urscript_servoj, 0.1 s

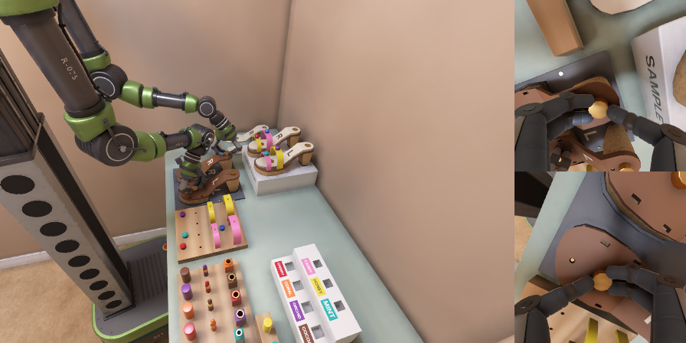R joints -31 0 71 1 -112 2, 324 -73 837, 0 0 -100, 88 48 0, 14, tips 0 -16 127, 12 15 130, -12 16 130. L joints -23 4 77 13 -42 160, 507 25 893, 1 0 -100, 80 -59 0, 14, tips 0 16 127, 12 -16 130, -12 -15 129. Torso joints 834. Base. Camera 188 -795 1539, 39 66 -64, 88 -47 5
servoj([-0.5392, 0.0082, 1.2467, 0.0248, -1.9487, 0.0415]) # right
rq_move(226) # right
set_thumb([0.000, -0.016, 0.127]) # right
set_index([0.012, 0.015, 0.130]) # right
set_middle([-0.012, 0.016, 0.130]) # right
servoj([-0.3950, 0.0770, 1.3367, 0.2283, -0.7372, 2.7846]) # left
rq_move(226) # left
set_thumb([0.000, 0.016, 0.127]) # left
set_index([0.012, -0.016, 0.130]) # left
set_middle([-0.012, -0.015, 0.129]) # left
set_torso([0.834])
set_base([0.000, 0.000, 0.0000])

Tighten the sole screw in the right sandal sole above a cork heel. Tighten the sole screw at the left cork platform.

servoj([-0.5311, 0.0104, 1.2430, 0.0436, -1.9471, 0.0687]) # right
rq_move(255) # right
set_thumb([0.000, -0.004, 0.121]) # right
set_index([0.012, 0.006, 0.125]) # right
set_middle([-0.012, 0.005, 0.125]) # right
servoj([-0.3883, 0.0786, 1.3335, 0.2658, -0.7465, 2.7253]) # left
rq_move(255) # left
set_thumb([0.000, 0.009, 0.124]) # left
set_index([0.012, -0.009, 0.127]) # left
set_middle([-0.012, -0.010, 0.127]) # left
set_base([0.000, 0.000, 0.0003])
